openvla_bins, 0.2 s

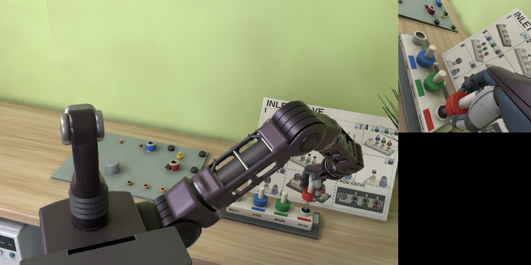R 306 165 1243, -5 86 51, -32 -50 81, 33, tips 13 15 104, 20 60 105, 5 61 106, -9 35 47, -18 35 43. Base. Camera 877, 5 -86 -51

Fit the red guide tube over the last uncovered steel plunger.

128 133 131 128 128 128 56 128 128 128 128 128 128 128 128 128 128 128 128 128 128 128 128 128 128
